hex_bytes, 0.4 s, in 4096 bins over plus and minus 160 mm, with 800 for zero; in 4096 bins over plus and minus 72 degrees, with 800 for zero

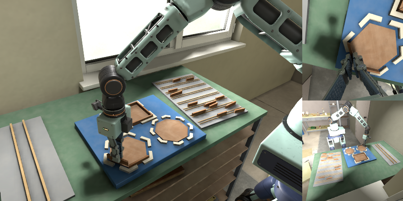R -90 548 493, 1 100 0, 40 0 92, 5. Base. Camera 620, 2 55 83, 100 -4 0

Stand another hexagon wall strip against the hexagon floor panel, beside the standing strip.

7FA7F3889800800800FFF800800800
